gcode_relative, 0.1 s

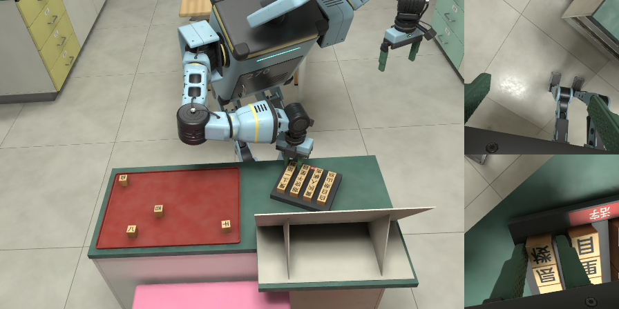R 466 -97 40, -1 -1 -100, 76 65 -1, 33. L 413 312 281, 0 0 -100, 0 -100 0, 110. Base. Camera 1286 -592 1056, -67 23 -71, 40 91 -8

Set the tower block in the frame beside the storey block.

T1 G91 G1 X0.0 Y0.0 Z11.0
